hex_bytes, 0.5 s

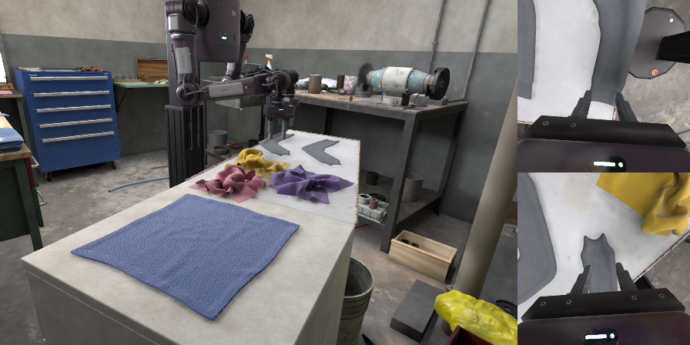R 84 293 1241, 0 100 0, -95 0 -31, 44. L 140 294 1514, 0 100 0, -90 0 44, 44. Base. Camera 1160, 1 34 94, 100 -4 0

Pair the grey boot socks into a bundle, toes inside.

8028048AC80080080098B7FE8008A080080080098B800800800
